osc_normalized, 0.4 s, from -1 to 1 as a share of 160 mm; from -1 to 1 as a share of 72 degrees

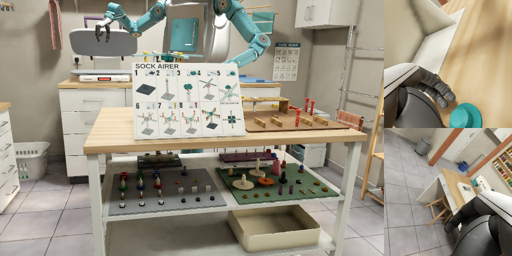R 377 -421 1235, 5 0 -100, 100 0 5, 27, tips 15 18 124, 15 76 125, 6 44 75. L 394 410 918, 0 0 -100, -99 -10 0, 44, tips 15 -17 125, 24 -76 125, 6 -76 125. Base. Camera 1550 1126 1208, -78 -57 -27, -59 80 2

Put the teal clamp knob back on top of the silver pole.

[0.000, 0.000, 0.000, 0.000, 0.000, 0.000, 0.44, 0.000, 0.000, 0.000, 0.000, 0.000, 0.000, 0.000, 0.000, 0.000, 0.001, -0.001, -0.088, 0.000, 0.000, 0.000, 0.08, 0.000, 0.000, 0.000, 0.000, 0.000, 0.000, 0.000, 0.000, 0.000, 0.000, 0.000, 0.000]
